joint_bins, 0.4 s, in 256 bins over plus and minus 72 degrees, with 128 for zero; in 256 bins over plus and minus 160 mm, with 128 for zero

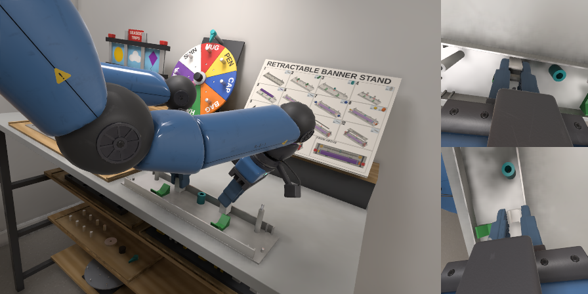R joints 21 29 68 26 -106 -105, 570 -302 972, -2 45 -89, 100 -1 -2, 21. L joints -40 43 45 -6 -80 39, 570 -158 958, 17 0 -99, -2 -100 -1, 17. Torso joints 805. Base. Camera 112 -527 1258, 82 48 -32, 54 -83 15

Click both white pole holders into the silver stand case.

128 128 127 128 129 127 24 128 128 127 128 128 128 24 128 128 128 128
